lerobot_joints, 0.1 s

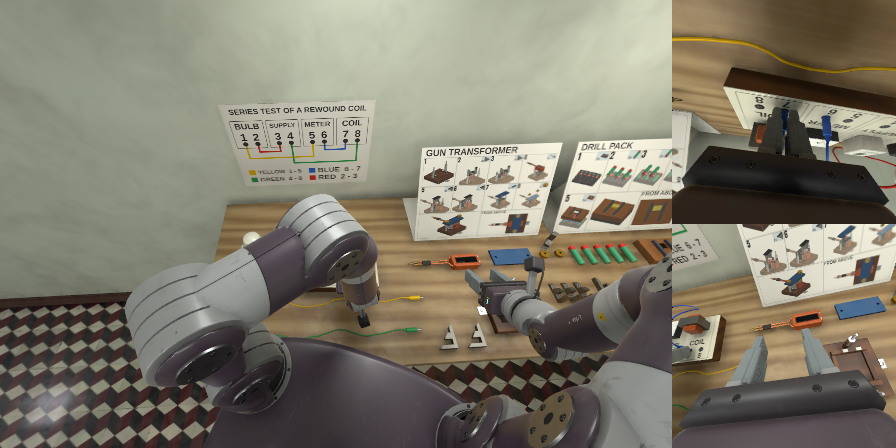R joints 26 -1 50 125 129 48 7, 409 -214 175, 74 29 -61, 35 -94 -1, 50. L joints -36 -2 78 94 71 -30 -19, 372 90 58, 54 20 -82, -33 95 1, 11. Torso joints 714. Base. Camera 10 22 782, 58 19 -80, 31 -95 0
{"right_j1.pos": 25.6, "right_j2.pos": -1.3, "right_j3.pos": 49.7, "right_j4.pos": 125.0, "right_j5.pos": 129.2, "right_j6.pos": 48.1, "right_j7.pos": 7.3, "right_grip.pos": 53, "left_j1.pos": -36.3, "left_j2.pos": -1.9, "left_j3.pos": 77.9, "left_j4.pos": 93.7, "left_j5.pos": 71.0, "left_j6.pos": -30.1, "left_j7.pos": -18.6, "left_grip.pos": 11, "t1.pos": 714.4, "forward.pos": 0.0, "left.pos": 0.0, "turn_left.pos": 0.0}

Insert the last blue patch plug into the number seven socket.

{"right_j1.pos": 25.5, "right_j2.pos": -1.3, "right_j3.pos": 49.6, "right_j4.pos": 124.9, "right_j5.pos": 129.2, "right_j6.pos": 48.0, "right_j7.pos": 7.4, "right_grip.pos": 53, "left_j1.pos": -35.8, "left_j2.pos": -1.0, "left_j3.pos": 78.6, "left_j4.pos": 92.5, "left_j5.pos": 70.2, "left_j6.pos": -29.6, "left_j7.pos": -18.1, "left_grip.pos": 0, "t1.pos": 713.9, "forward.pos": 0.0, "left.pos": 0.0, "turn_left.pos": 0.0}
